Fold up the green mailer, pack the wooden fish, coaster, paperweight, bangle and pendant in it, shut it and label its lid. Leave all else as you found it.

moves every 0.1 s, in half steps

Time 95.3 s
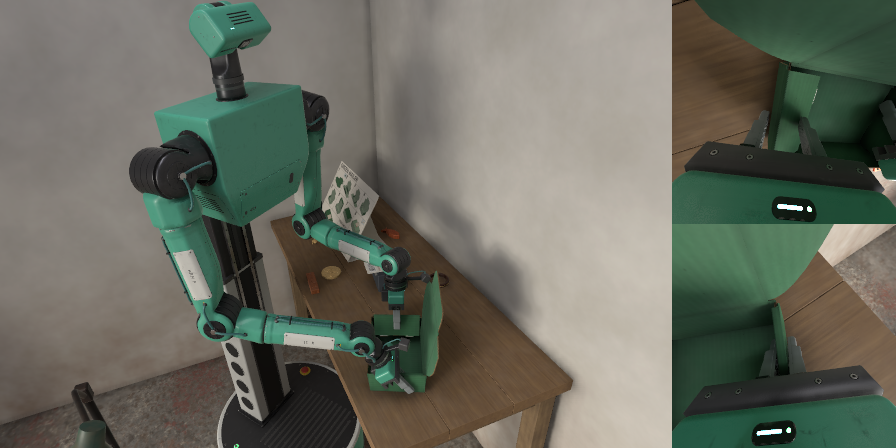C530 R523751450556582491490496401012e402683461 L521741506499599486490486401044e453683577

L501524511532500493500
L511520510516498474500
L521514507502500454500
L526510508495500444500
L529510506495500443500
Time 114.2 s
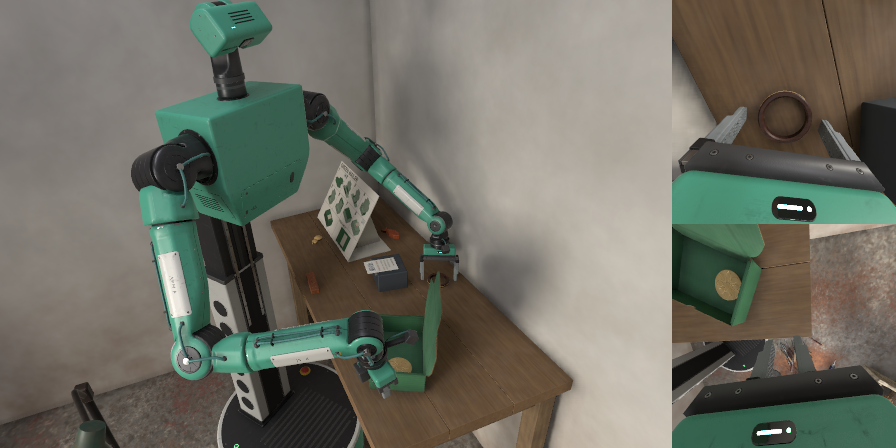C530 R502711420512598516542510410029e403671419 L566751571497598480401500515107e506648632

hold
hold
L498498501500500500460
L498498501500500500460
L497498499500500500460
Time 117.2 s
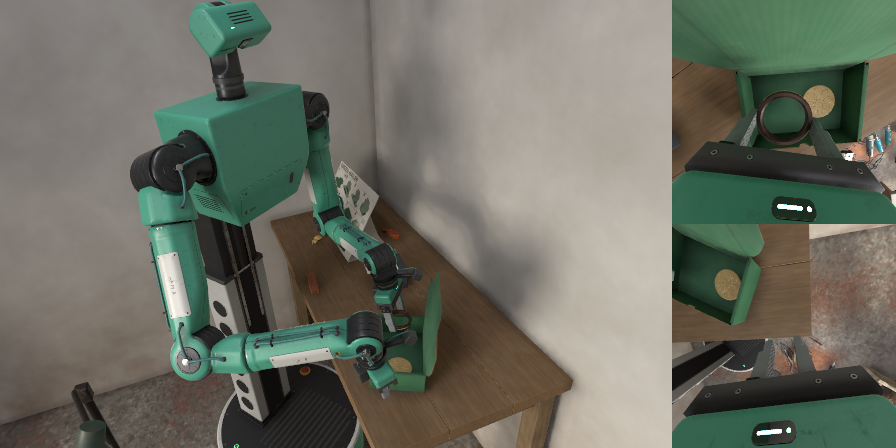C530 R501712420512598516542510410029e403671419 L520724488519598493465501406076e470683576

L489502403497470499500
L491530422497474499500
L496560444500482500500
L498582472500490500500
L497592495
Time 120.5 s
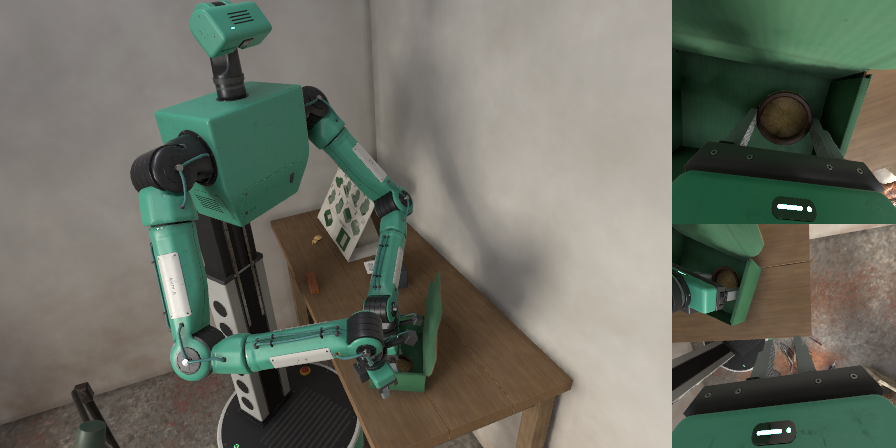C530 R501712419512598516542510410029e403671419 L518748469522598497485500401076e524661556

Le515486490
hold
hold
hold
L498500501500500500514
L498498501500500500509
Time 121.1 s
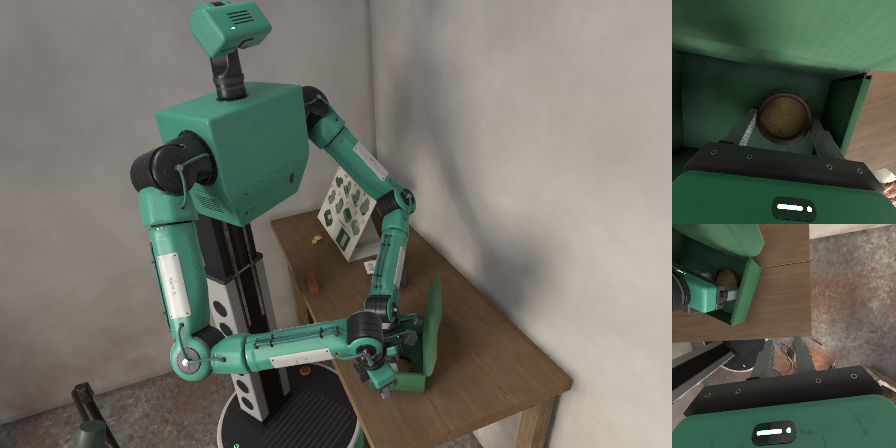C530 R501712420512598516542510410029e403671419 L518748469521598497486500401088e526660555

hold
L499498503
L499492503
L499454503
L499414503
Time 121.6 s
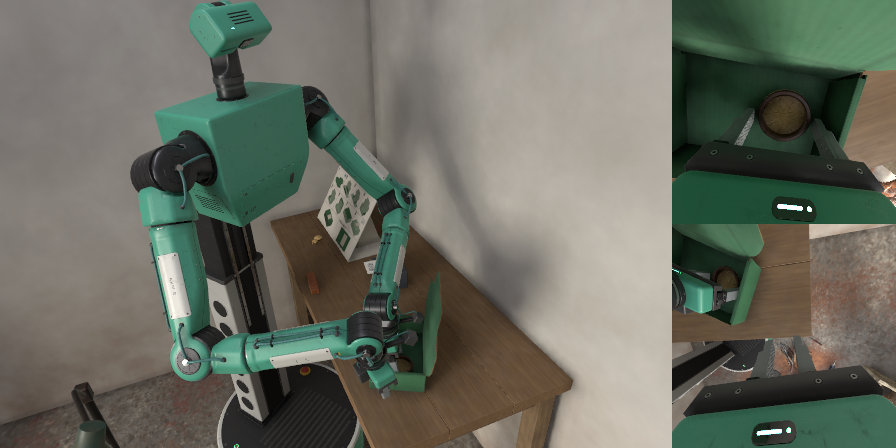C530 R501712419512598517542510410029e403671419 L518744470521598497486500401085e527659556

L499400512e535470518
L500406527500496500500e535470527
L497438559501488502500e525480552
L497472590502484504500
L499492605502480504500
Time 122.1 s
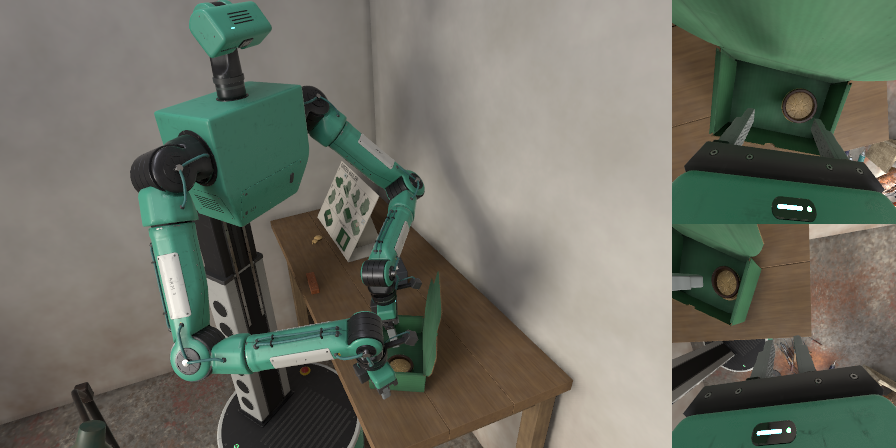C530 R501712419512598517542510410029e403671419 L518725482520598499493500400085e535653569

L503498607501478502500
L505500608499476503500e501482595
L509500607499474503500e501474595
L514500604500474504500e498472592
L520500601500472504500e495468591
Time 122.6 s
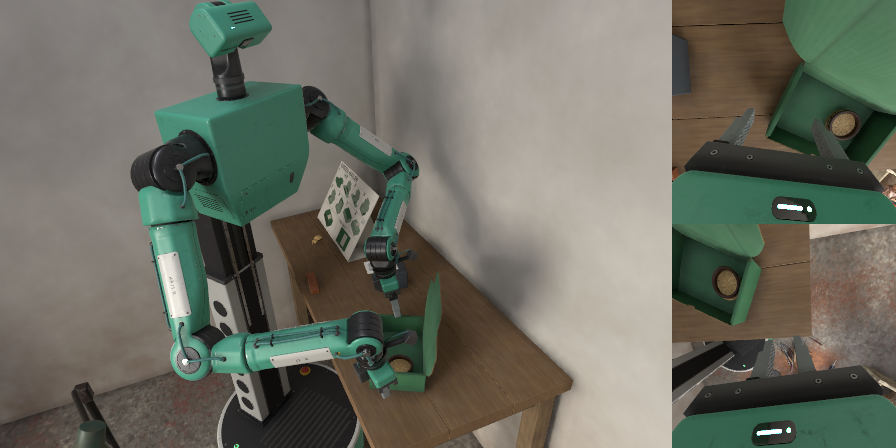C530 R501712420512598517542510410029e403671419 L520724511517599502516500401085e534647597

L523500602500468504500e493460588
L526498601500466504500
L531498601499466503500
L532500598499464503500
L533500597499462503500
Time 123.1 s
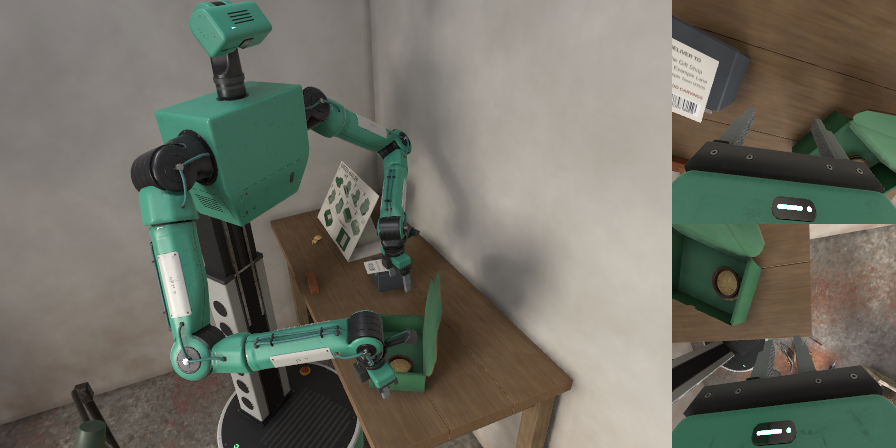C530 R502711420512598516542510410029e403671419 L529725539512599506547500412085e531634621

L533500597499460503500e491438564
L535500596499458503500
L537498595499458503500
L533498597497458504500
L532498598496456502500
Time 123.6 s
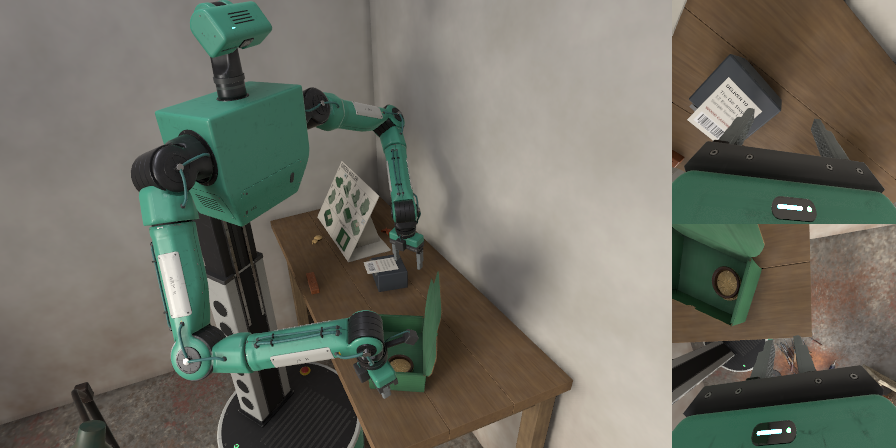C530 R502712420512598516542510410029e403671419 L539725566506600508578500437085e527617638

L530500599500454500500
L525500599500454500500
L522500601500454500500
L517500600500454500500
L509500602500454500500
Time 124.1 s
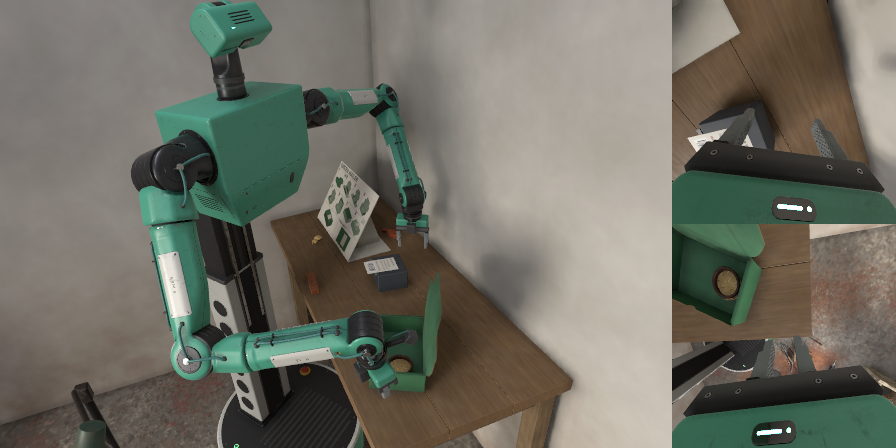C530 R502712420512598516542510410029e403671419 L546725595502600508597500478085e523600647

L503500603503454501500
L495502605504454500500
L488502604504456500500
L481502603504458500500
L473502602505460502500
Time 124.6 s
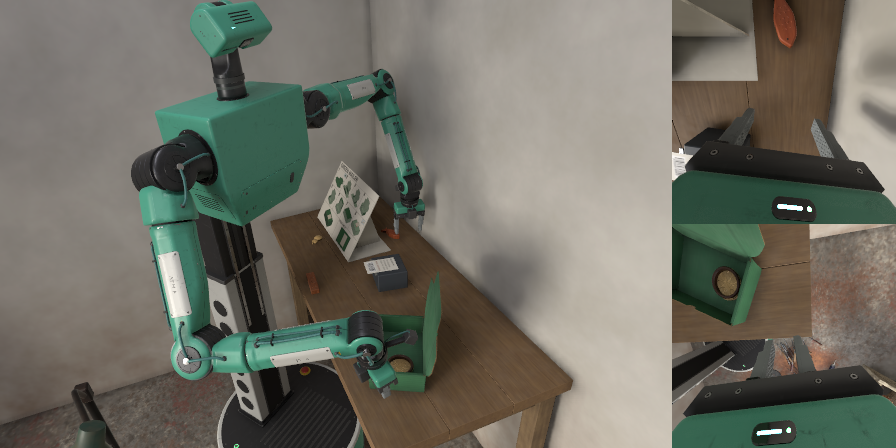C530 R502712420512598516542510410029e403671419 L545726624497599511598500521085e521588650

L468502600505464502500
L463502598507466501500
L458502598508466503500
L457502590506468504500
L473500555504482503500
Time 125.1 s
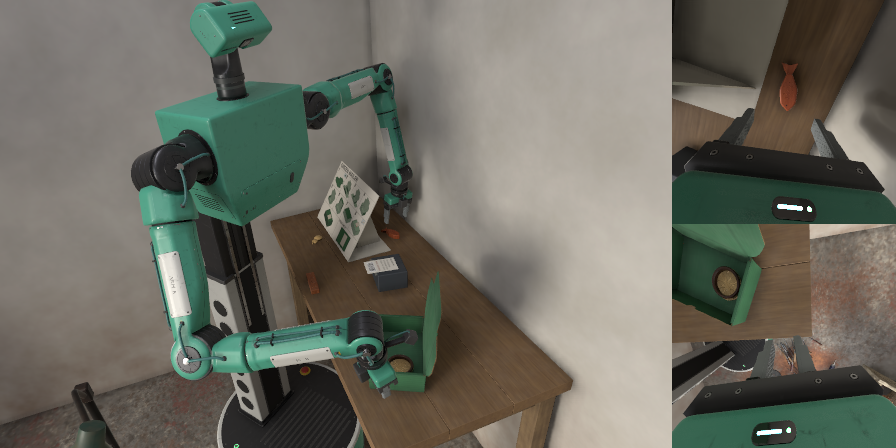C530 R502712420512598516542510410029e403671419 L536728648491599514587501550085e520583651

L490498516503494501500
hold
hold
hold
hold
hold
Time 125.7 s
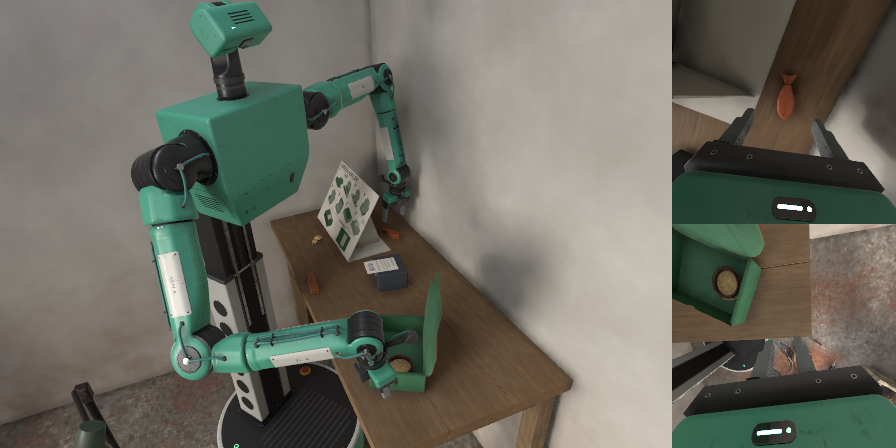C530 R502711420512598516542510410029e403671419 L534728653489598515584500555085e520583651

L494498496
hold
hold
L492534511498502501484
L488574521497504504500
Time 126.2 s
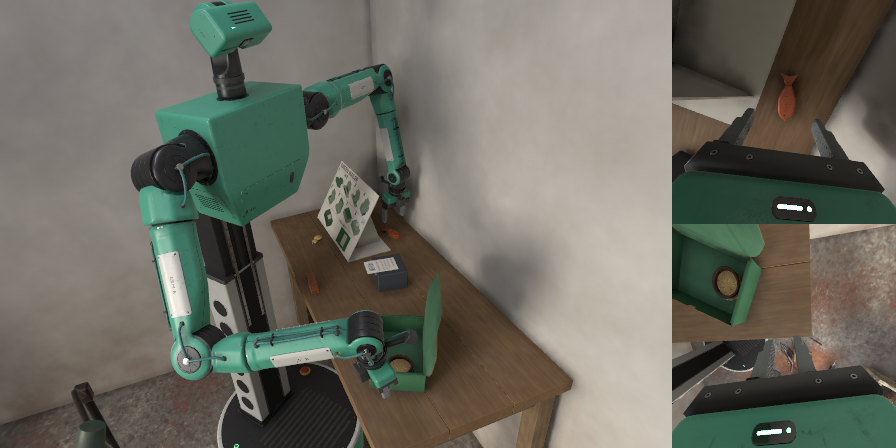C530 R501712420512598516542510410029e403671419 L533731654489598515584501554085e520586651

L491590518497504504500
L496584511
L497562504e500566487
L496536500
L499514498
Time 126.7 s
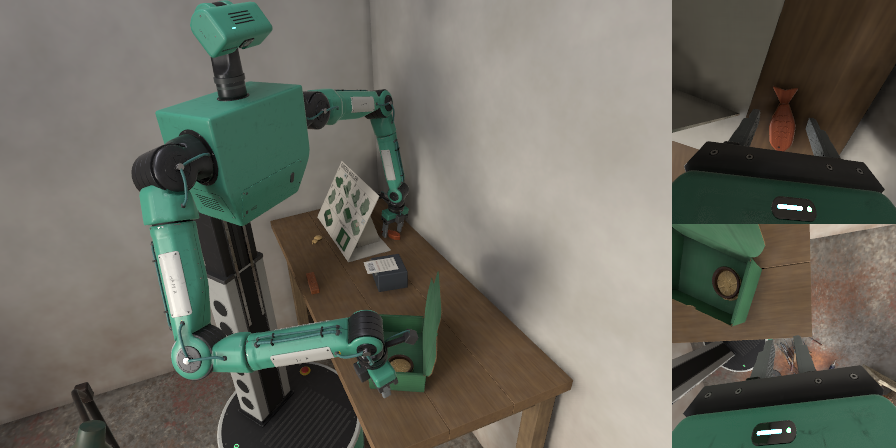C530 R502711420512598516542510410029e403671419 L532750656487598514585503553069e519606649

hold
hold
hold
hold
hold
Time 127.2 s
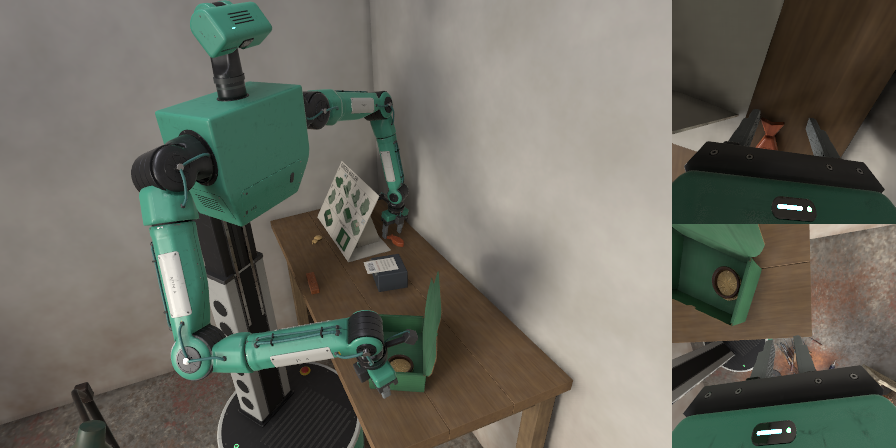C530 R502712420512598516542510410029e403671419 L532751656488598514585503553069e519606648

hold
hold
L507470479500510500500
L514450455500520500500
L514476438500526500500
L511516430498528501500
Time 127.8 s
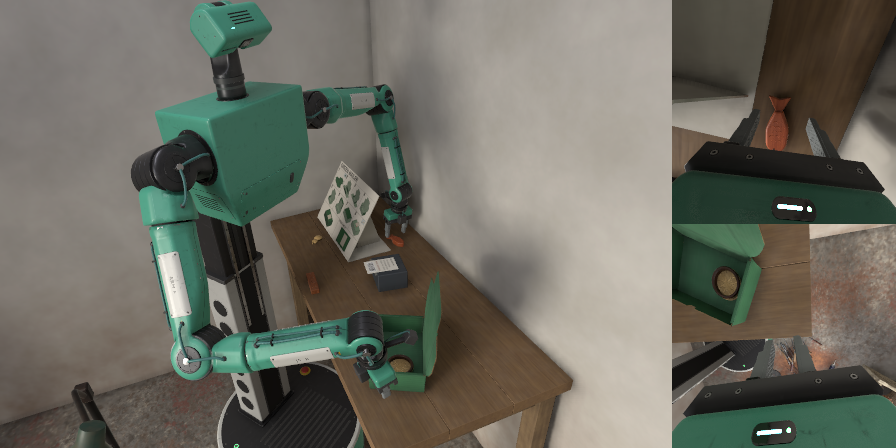C530 R501712420512598516542510410029e403671419 L535746646490598515592503539069e520601649

L504532454498518501500
L502528486
L497516499
hold
hold
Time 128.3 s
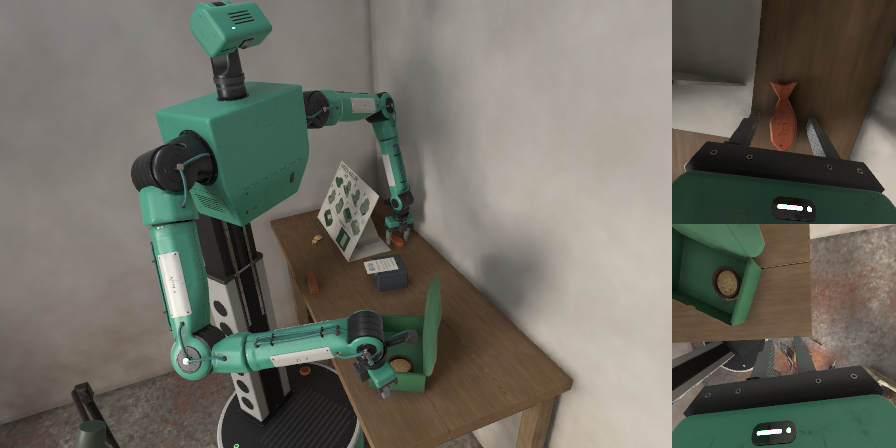C530 R502711420512598516542510410029e403671419 L536751642491598515594504534069e521608647

hold
L497498499500500500460
L497498499500500500460
L497498499500500500460
L498498501500500500462
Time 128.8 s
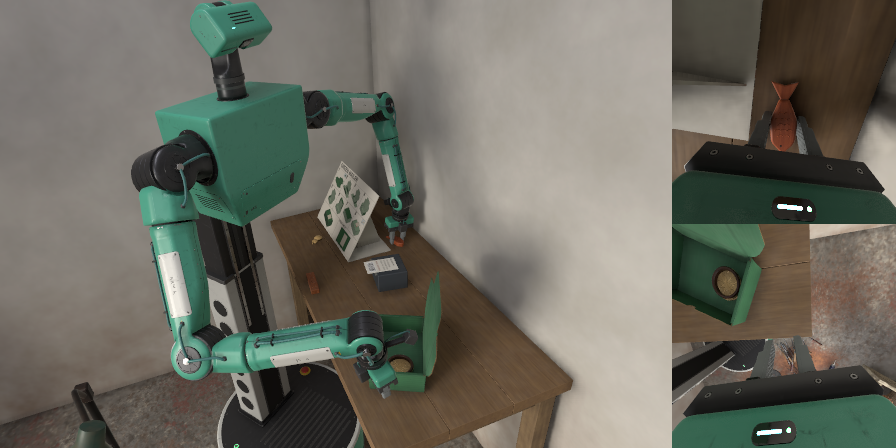C530 R502712420512598516542510410029e403671419 L536752642491598516594504534037e521608647

L497492504502498499500
L494456516502490499500
L494416529501480497500
L495398531501478497500
L500400518499484498500
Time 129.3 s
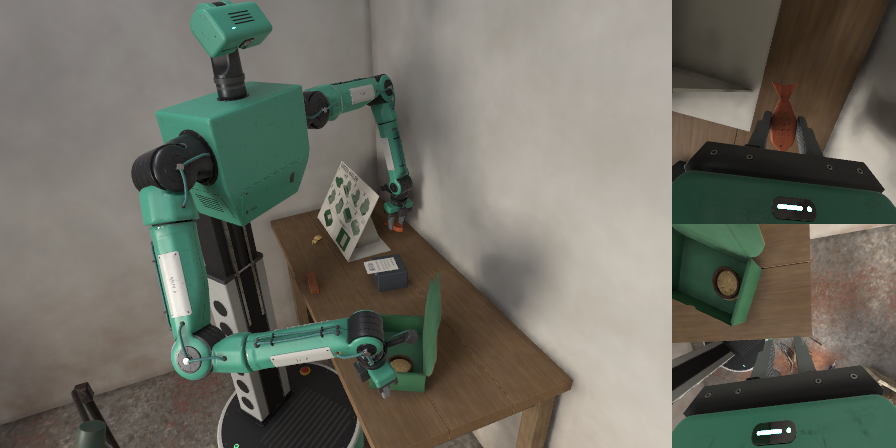C530 R502711420512598516542510410029e403671419 L535737647490598516589502545037e520592650

L515422480496500497500
L528448438494516496500
L535474412494528496500
L535490401494534496500
L528498396495538498500
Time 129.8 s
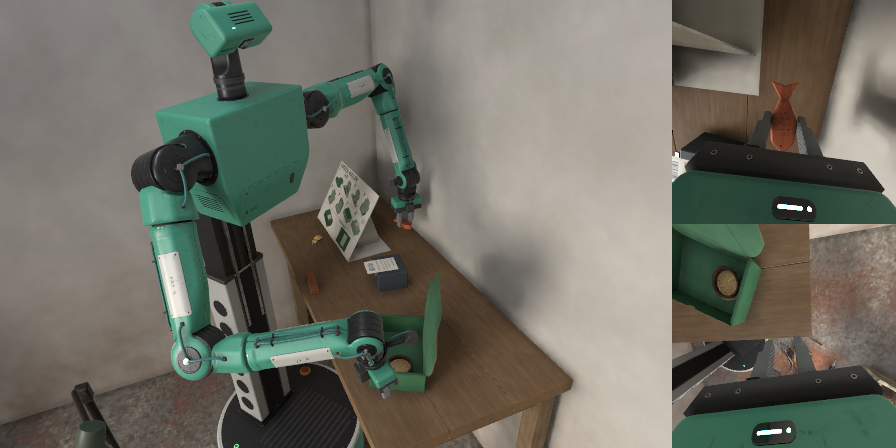C530 R502712420512598516542510410029e403671419 L544724628496599512597501526037e520584651

L521498397495540498500
L514498396495542498500
L506496393495544498500
L498496394497546499500
L492498395497548499500
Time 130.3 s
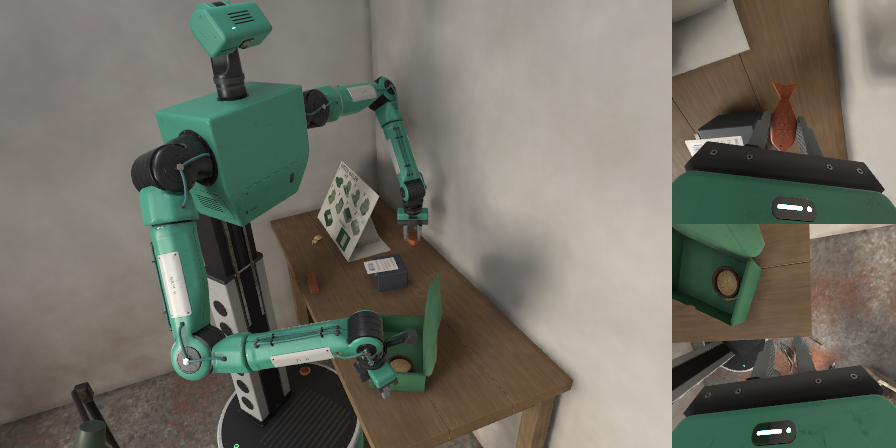C530 R502712420512598516542510410029e403671419 L547724598501600509599500483037e523596648

L485498394497548499500
L477498396500546500500e516558473
L471498398500546500500e519558466
L468498400501546497500
L463498400501546497500
